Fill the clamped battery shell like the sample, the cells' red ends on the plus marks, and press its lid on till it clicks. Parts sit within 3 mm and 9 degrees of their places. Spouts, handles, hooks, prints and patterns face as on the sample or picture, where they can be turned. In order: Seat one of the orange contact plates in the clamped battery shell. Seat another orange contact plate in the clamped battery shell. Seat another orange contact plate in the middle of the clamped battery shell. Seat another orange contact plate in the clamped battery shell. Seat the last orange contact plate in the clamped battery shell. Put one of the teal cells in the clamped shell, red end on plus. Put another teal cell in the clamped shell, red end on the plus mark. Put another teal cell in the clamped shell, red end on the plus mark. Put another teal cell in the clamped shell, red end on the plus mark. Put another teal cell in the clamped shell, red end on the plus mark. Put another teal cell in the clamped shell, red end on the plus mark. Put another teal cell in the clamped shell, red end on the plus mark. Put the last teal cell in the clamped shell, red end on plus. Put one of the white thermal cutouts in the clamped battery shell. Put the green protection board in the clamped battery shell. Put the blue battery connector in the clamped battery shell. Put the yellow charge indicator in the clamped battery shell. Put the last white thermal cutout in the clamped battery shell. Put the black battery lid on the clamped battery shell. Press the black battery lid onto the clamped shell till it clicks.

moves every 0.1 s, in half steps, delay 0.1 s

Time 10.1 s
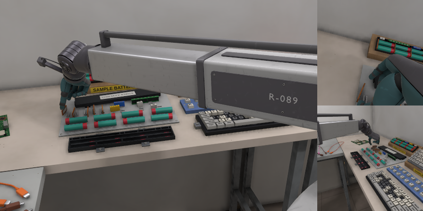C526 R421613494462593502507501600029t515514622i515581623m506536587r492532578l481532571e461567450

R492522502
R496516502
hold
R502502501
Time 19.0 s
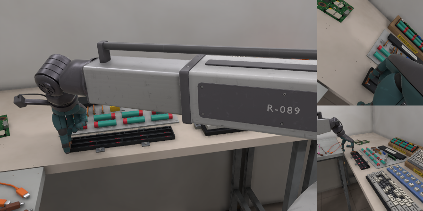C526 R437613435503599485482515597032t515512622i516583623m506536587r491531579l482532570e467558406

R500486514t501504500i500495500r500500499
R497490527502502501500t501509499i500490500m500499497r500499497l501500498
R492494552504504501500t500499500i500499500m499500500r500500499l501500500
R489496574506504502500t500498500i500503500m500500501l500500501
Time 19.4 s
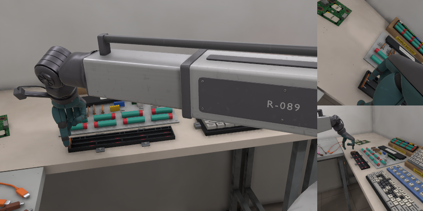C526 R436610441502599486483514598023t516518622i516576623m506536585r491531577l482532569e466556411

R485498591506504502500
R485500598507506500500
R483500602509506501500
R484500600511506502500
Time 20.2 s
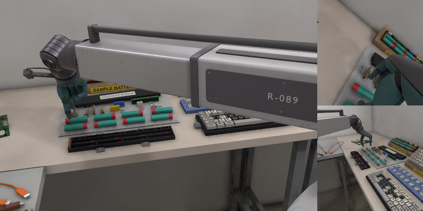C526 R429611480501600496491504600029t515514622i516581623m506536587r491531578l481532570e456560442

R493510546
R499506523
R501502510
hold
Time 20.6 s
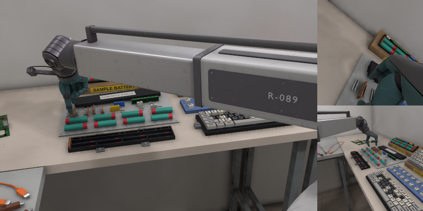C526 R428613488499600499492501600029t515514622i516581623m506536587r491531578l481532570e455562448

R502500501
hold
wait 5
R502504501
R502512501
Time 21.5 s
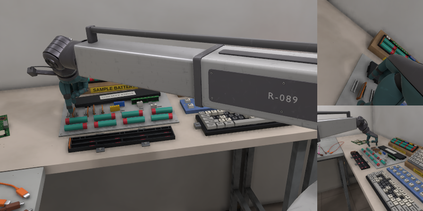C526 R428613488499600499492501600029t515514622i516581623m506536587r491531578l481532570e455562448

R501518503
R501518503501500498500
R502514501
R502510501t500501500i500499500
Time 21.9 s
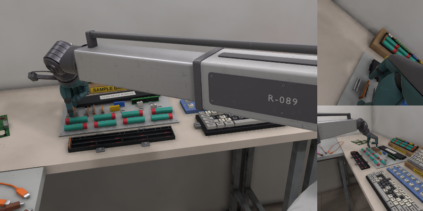C526 R428617489500600500492500600029t515514622i516581623m506536587r491531578l481532570e454565448

Rt500505500i500496500
Rt500508500i500492500
Rt500502500i500496500
Rt500504500i500496500m500500499r500500499l501500499
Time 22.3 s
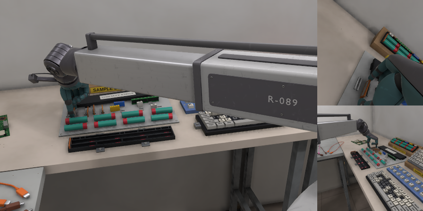C526 R428617489500600500492500600021t515519622i516575623m506536587r491531578l481532570e454566448

Rt500509498i500491499m500498496r500499496l501500497
R502496501t501515497i501485498l502499496
R502484501m500498496r500499496l502499496
R500470500t501515496i502484497m500498496r500499496l502500496
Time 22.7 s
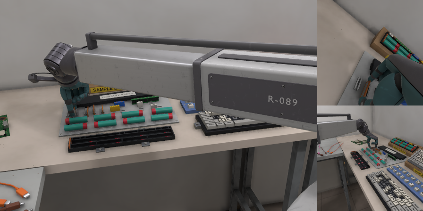C526 R428615489500600500492500600017t515521622i515573623m507534583r492530574l483531566e454565448

R506466492m500498496r500499496l502500496
R513472480t501516496m500499496r500499496l501499496
R529480457500496500500m500499496r500499496l501499496
R543488432500494500500m500499496r500499496l500499496
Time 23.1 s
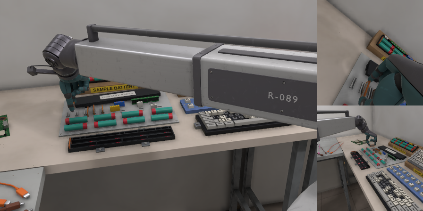C526 R431610484500600500491500600016t515521622i515572623m507533578r492529571l484530561e458560443

R553494413500494500500m500499496r500499496
R558498402500494500500m500499496r500499496l500500498
R562504399500492500500m500499496r500500496l500501499
R559510400500492500500
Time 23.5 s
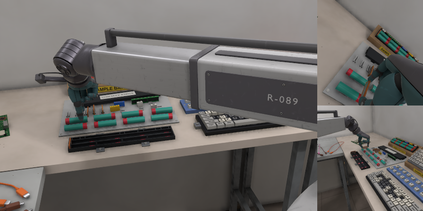C526 R443610463500600501486499599015t515521622i515572623m507532574r492528567l483530558e472559424

R553516413498494499500m500500497r500500497l500501499
R546520427498494499500
R531518453
R515512477
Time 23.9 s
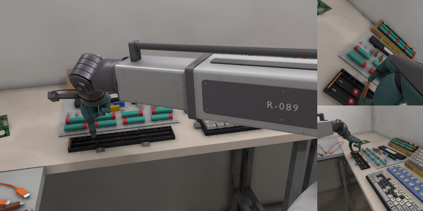C526 R452613448499600501482499598015t515521622i515572623m507532571r492528565l483531556e483562409

R504506493
hold
hold
hold
hold
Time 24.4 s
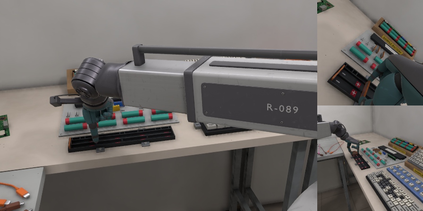C526 R453614447500600500482500598015t515521622i515572623m507532571r492528565l483531556e484563408

R501504503499500497500
R501508503
R499512502499502497500
R501514503
R501516503
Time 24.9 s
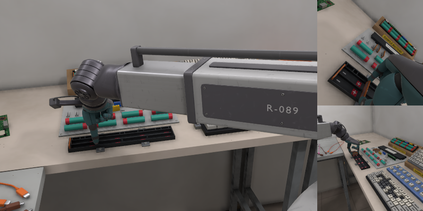C526 R453617447502600500483500598015t515521622i515572623m507532571r492528565l483531556e482565409

R501512503
R502508501
hold
hold
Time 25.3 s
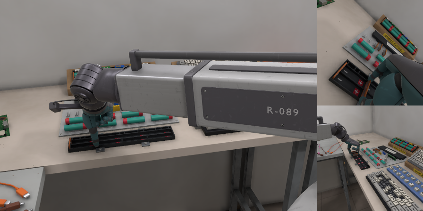C526 R453618447502600500483500598015t515522621i515573623m507532571r492528565l483531556e483566409

hold
Rt501507498i501492499
R499502502t501500500i500499500r500500499
Rt500499500i500501500r500500501
Rr499500500
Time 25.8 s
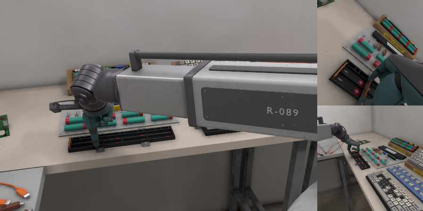C526 R453618447502600500483500599018t515520621i515575623m507532571r492528565l483531556e482566409

Rt500499500i500501500r500500499
Rt500499500i500501500r500500499
Rt500495500i500505500m500500501r500500501l500500501
Rt500494500i500506500m500502508r500501506l500500502
Rt500495500i500507500m500502510l500500508
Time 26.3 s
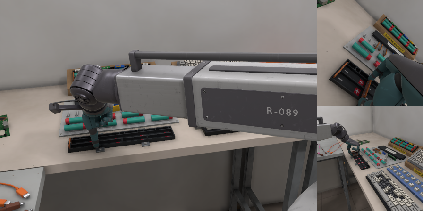C526 R453618447502600500483500599024t515515622i515576623m507532575r492529568l483531558e482566409

Ri500508500m500502510r500502509l500500510
R501492503i499509500m500501503r499502508l499501510
R502480504i499510500m500501503r499502505
R503474499497500501500m500501503r500501503l500501504
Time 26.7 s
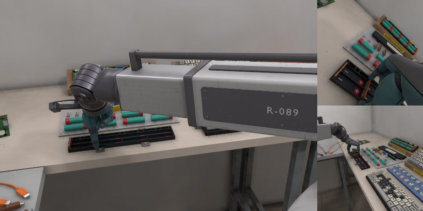C526 R453616447502600500483500598029t515514622i515584623m507534581r491531577l482532568e483564409

R502478489491500499500i500499500
R504484479486500496500i500496500m499501503l500501502
R507490468481500497500m499502503
R505496470482500498500i500498500
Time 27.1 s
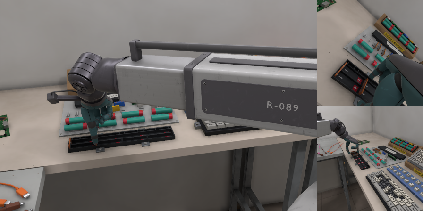C526 R454613442504600491483509598030t515514621i515582623m506535585r492531578l482532570e483559408

R505502482487500498500i500499500
R503508492
R503510499
R502512501
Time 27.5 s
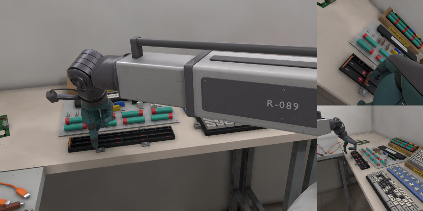C526 R454614439504599486483515597030t515514622i515582623m506536586r492531578l482533570e483559408

R501512503
R501514503
R502516501
R502518501
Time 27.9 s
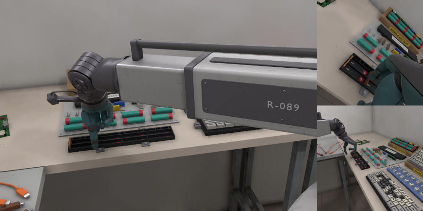C526 R454615439504599487483514598029t515514622i515580623m506536586r492531578l482533570e483560408

hold
hold
R502504501
R502492501
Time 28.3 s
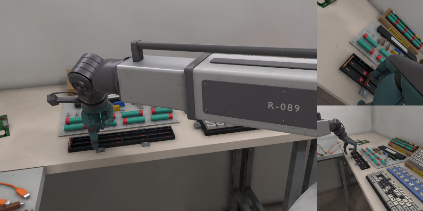C526 R454614439504599487483514598029t515514622i515581623m506536586r492531578l482533570e483560408

R502484501i501501500
R502478504
R499482512
R495486526500500500500i499500500
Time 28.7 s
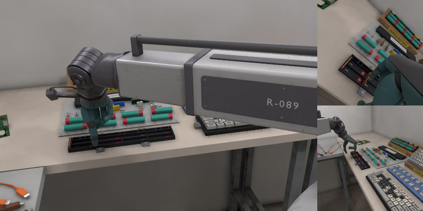C526 R454611439504599486483515597030t515514622i516581623m506536586r492531578l482533570e483557409

R491492549502500501500
R487496573506500502500
R482498592508500503500
R481500600508500503500
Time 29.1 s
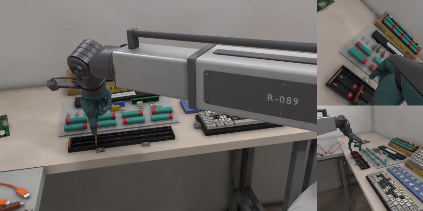C526 R450610456503599489483511598030t515514622i515581623m506536586r492531578l482533570e479557420

R481500605508500503500
R481502605509500504500
R481504605511498502500
R483506602511500502500
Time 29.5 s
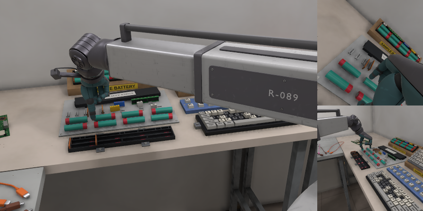C526 R446610476502600494482506598030t515514622i515581623m506536586r492531578l482533570e475558438

R484508590508500503500
R486510575508500503500
R491510549
R497506527503500502500
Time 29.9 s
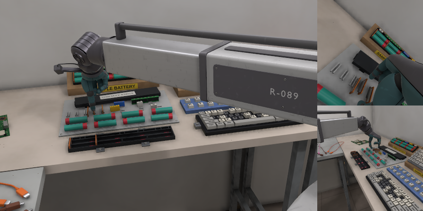C526 R443612492501600499482501598030t515514622i515581623m506536586r492531578l482533570e471561450

R501502510
hold
hold
R500506500
R500514500
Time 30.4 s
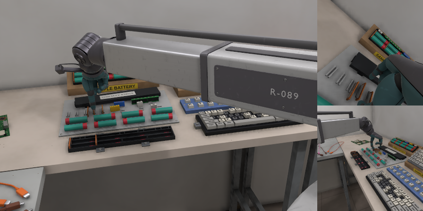C526 R443613493500600500482500598030t515514622i515581623m506536586r492531578l482533570e471562451

R503518499
R503518499
R502514501
R502510501i500496500
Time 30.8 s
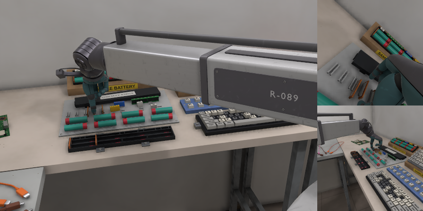C526 R443617493500600500482500598030t515514622i515581623m506536586r492531578l482533570e471565451

R502504501t500503500i500493500
Rt500507500i500493500
Rt500510500i500494500
Ri500496500
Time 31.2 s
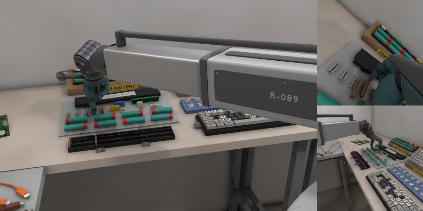C526 R443617493500600500482500598021t515519622i515574623m506536586r492531578l482533570e471566451

Rt500501500i500498500
Rt501498500i501494500r500500499
Rt501504499i501488499m501498496r500499496l501499497
R500498500t501511497i501485498l502499496
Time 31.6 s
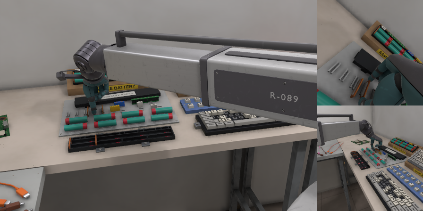C526 R443617493500600500482500598020t515519622i516572623m506536586r492531577l482532570e471566451

R500484500t501513497i501488498m500498496r500499496
R502470501t501518496i502485497m500498496r500499496l502500496
R507466493m500498496r500499496l501499496
R515472481t501517496m500499496r500499496l501499496
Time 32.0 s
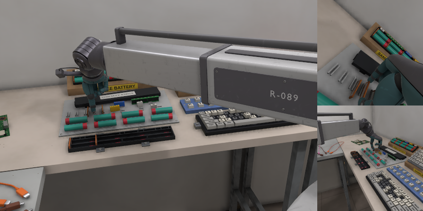C526 R443612492500600500482500598017t515520622i515571623m507533580r492530573l483531564e472561450

R530480455t501516496m500499496r500499496l501499496
R546488430m500499496r500499496l501500496
R559494412m500499496r500499496
R562498402m500499496r500499496l500500498
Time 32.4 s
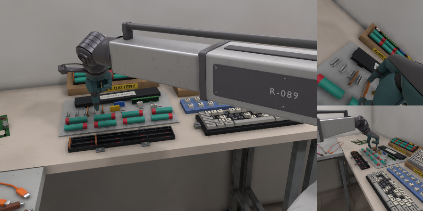C526 R452609478500600500482500598016t515520622i515571623m507532576r492528568l484531559e481559437

R563504398
R564510401i502484497m500500497r500500497l500500498
R560516410
R550520425
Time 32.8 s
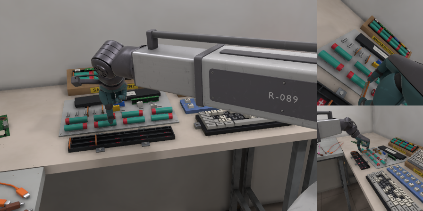C526 R464611459500600500482500598016t515520622i516571623m507532572r492528566l483530557e495560417

R532520452m500501498r499501498
R515514477500498500500
R507508493
R503504499
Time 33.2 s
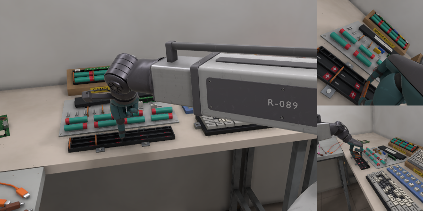C526 R470614450499600501481499598017t515520622i516571623m507533570r492529565l483531556e500563410

hold
hold
R501500503498502499500
R499502504498504499500
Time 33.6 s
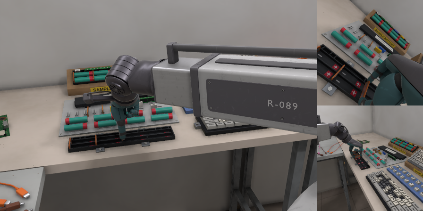C526 R470615450500600500482500598017t515520622i516571623m507533570r492529565l483531556e500563410

R499504504500504500500
R501506506
R502510504500502500500
R501514503
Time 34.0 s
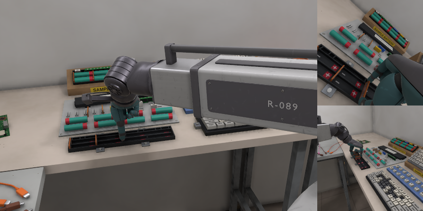C526 R470616451500600500484500599017t515520622i516571623m507533570r492529565l483531556e499564411

R499514502
R502512501t502515497r500500498
R502510501
hold
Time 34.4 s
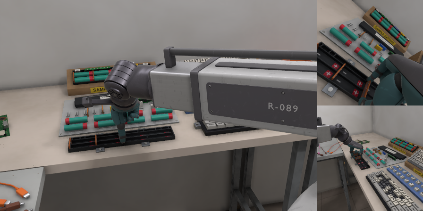C526 R470618450500600500484500599017t515520622i516571623m507533570r492528564l483531556e499566411

hold
Rt502512498i501488498
R501500503t501504500i500496500r500500499
R501490503t500499500i500501500r500500501
R502480501r499500500
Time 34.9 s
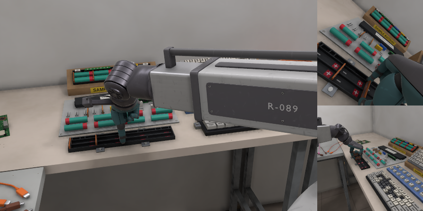C526 R470617451500600500484500599018t515519622i515572623m507533570r492528564l483531556e499565411

R503476492494500498500i500501500r500500499
R502480482488500499500t500499500r500500499
R504488472482500498500t500497500i500503500m500500501r500500501l500500501
R506492466479500496500t500494500i500507500m500502505r500501506l500500506
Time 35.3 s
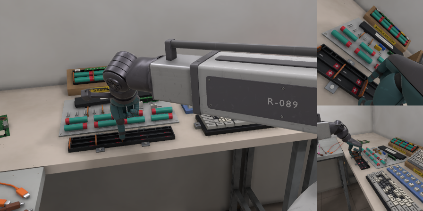C526 R471613446501600493484507598020t515518622i516574623m507533570r492528565l483530556e499560410

R506498473483500496500t500496500m500501510l500499507
R503506485491500499500m500502512r500500506l499501509
R501510496i499502500m500501507r499502507l500501505
R502512501m499502504r499502505l500501503
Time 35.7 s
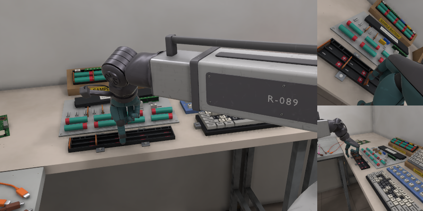C526 R471613442502599485485515598028t515514622i515580623m507535582r492529573l482531565e499559410

R501516503i500501500m499501503r499502505l500501502
R501516503m500501504l500501505
R501516503m500501503
R503518502m500501502
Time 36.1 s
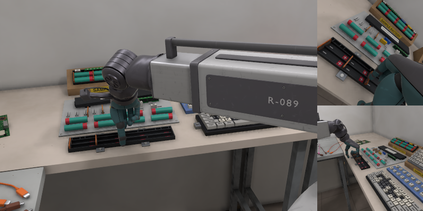C526 R471615442502599486484514598028t515514622i515579623m506536586r491531578l482532569e499560409

Ri500502499l500501502
Ri500503499m500500501
hold
hold
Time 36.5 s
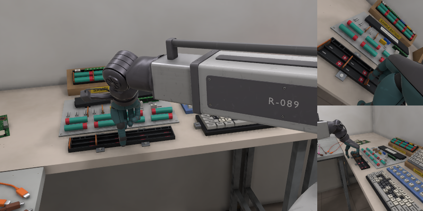C526 R471615442502599487484513598029t515514622i515580622m506536587r491531579l482532570e499560409

R502504501
R502492501i499504500
R501484503
R499480504i499500500
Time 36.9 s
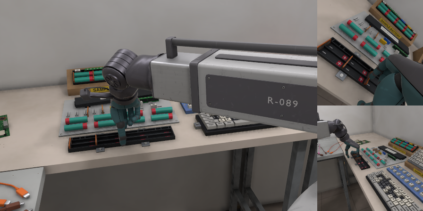C526 R471613442502599486484515598030t515514622i515583622m506536587r491531579l482532570e499559410

R495482511i500498500
R487486523500500500500
R473490544502500501500
R460496564506500502500
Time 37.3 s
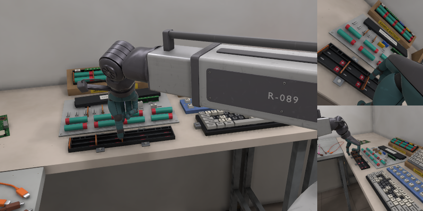C526 R467610448502599486484514598030t515514622i515581622m506536587r491531579l482532570e496556414

R449500581509500501500
R441500588509500501500
R439500592508500503500
R438500593509500501500
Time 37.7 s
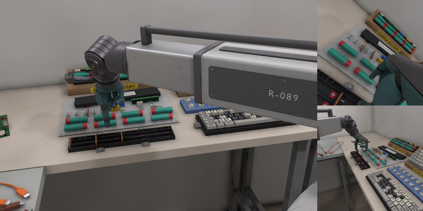C526 R454610467502600492484508598030t515514622i515581622m506536587r491531579l482532570e484557428

R440504594511502502500
R442506591511502502500
R449510581508500503500
R456510567508500503500
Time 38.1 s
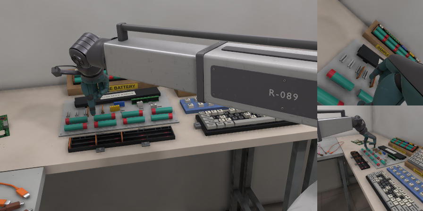C526 R442611485501600497485503599030t515514622i515581622m506536587r491531579l482532570e471560443

R471508543
R487506523
R496504509
hold
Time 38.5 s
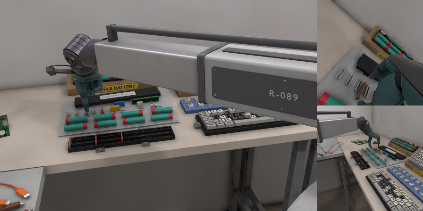C526 R439613490500600499485501599030t515514622i515581622m506536587r491531579l482532570e467561448

hold
hold
R502506501
R502512501
R502518501
